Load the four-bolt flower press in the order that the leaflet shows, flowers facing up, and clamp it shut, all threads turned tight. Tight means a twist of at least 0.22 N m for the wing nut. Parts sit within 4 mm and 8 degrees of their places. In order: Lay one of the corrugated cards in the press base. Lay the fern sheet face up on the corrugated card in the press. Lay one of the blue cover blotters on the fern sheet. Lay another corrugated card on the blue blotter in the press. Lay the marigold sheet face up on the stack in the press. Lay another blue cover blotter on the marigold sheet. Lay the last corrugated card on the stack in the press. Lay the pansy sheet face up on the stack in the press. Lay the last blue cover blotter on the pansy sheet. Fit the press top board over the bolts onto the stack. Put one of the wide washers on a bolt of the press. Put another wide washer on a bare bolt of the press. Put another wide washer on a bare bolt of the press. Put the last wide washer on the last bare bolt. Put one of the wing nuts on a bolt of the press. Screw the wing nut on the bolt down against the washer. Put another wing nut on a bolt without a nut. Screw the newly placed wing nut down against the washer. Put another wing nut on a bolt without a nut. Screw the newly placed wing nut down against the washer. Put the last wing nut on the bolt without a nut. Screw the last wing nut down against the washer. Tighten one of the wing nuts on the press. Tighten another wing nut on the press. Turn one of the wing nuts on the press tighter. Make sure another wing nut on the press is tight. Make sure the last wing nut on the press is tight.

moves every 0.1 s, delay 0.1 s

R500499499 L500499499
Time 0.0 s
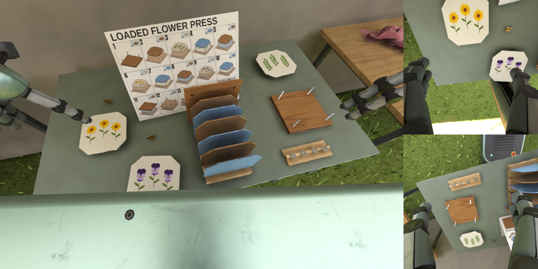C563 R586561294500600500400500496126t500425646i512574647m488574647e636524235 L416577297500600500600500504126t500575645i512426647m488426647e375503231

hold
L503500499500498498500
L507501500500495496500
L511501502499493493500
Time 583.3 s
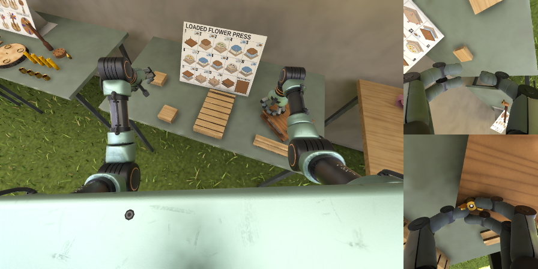C563 R585672368501600501574500433000t500489629i512514632m488497626e577612289 L437633378499582558420534450024t500522629i512480631m488480630e441621273

R500499498500497501500
R498499493500495501500
R497499487500492500500t500517489m500496498
R496499483500491500500
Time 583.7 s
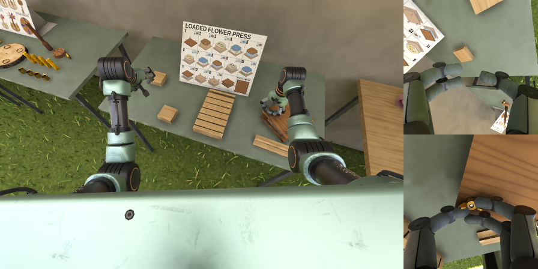C563 R584672366500600500580500439000t500489630i512513633m488498626e577613286 L437633377498582558420534450024t500522629i512480631m488480630e440621272

R496499482500490500500
R497500482500490501500t500517488i500479488m500495497
R497500484500490501500
R498500484499490500500
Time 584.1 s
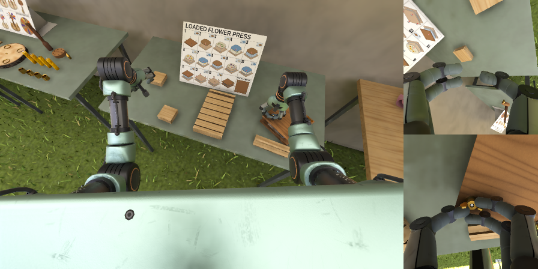C563 R583672360500600501588501452000t500490630i512514633m488498627e578617280 L437633377499582558420534450024t500522629i512480631m488480630e441621272

R499500483499489500500
R500500483500489500500
R500500483500489500500
R501500483500489500500
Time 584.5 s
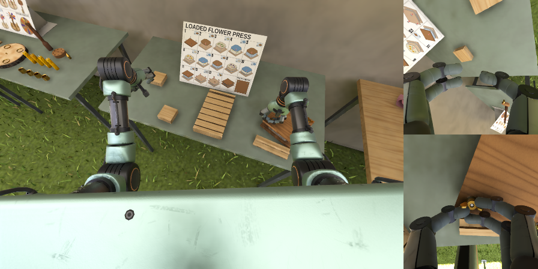C563 R583672353500600501594500467000t500490630i512514633m488498627e580619274 L437633377499582558420534450024t500522629i512480631m488480630e441621272

R502500483500490500500
R503500483500490500500
R503500485500490500500
R502500491500493500500
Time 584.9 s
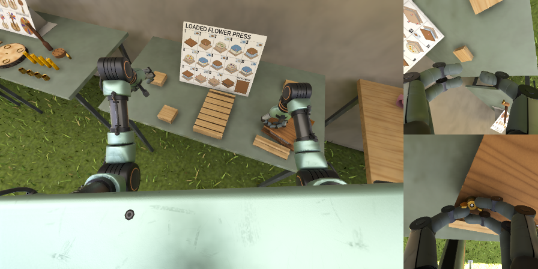C563 R584672347500600501598500481000t500490630i512514633m488498627e583621268 L437633377499582558420534450024t500522629i512480631m488480630e441621272

R501500496
hold
hold
R501502498500502500500
R500504498500504500500
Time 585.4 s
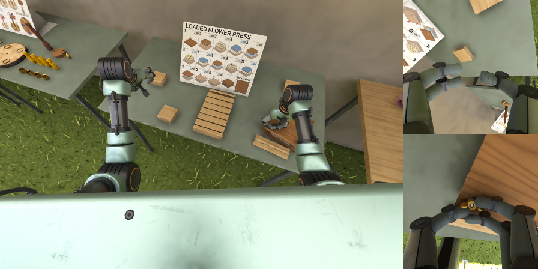C563 R584672346500600501599500486000t500490630i512514633m488498627e584622266 L437633377499582558420534450024t500522629i512480631m488480630e441621272

R500505498499507500500
R500507498499509500500
R500508498499511500500
R500509498500511500500
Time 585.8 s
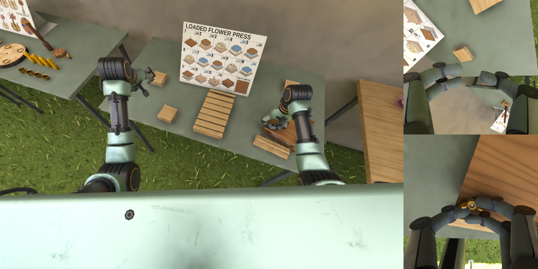C563 R584672346500600501597500477000t500490630i512514633m488497627e584622267 L437633377499582558420534450024t500522629i512480631m488480630e441621273

R501509498499507500500
R501509498499504501500
hold
hold
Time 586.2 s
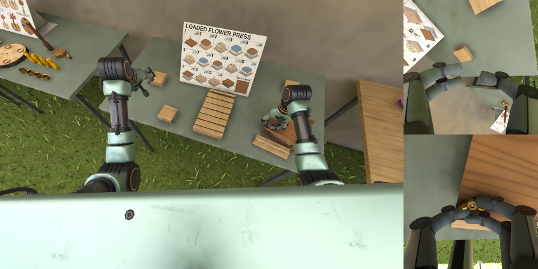C563 R584672347500600501595500468000t500490629i512515633m488497627e584622267 L437633378499582558420534450024t500522629i512480631m488480630e441621273

R501509498499504500500
R501509498499506500500
R501509498498505501500
R501509498498504501500
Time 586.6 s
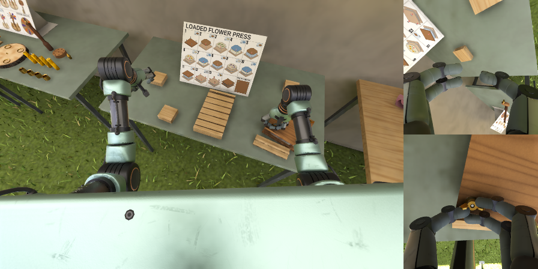C563 R584672347501600502594500466000t500490629i512515633m488497627e583622267 L437633378499582558420534450024t500522629i512480631m488480630e441621273

hold
hold
R501507498499501501500t500509495i500488495m500497498
R501505497499500501500t500499500i500499500m500499500
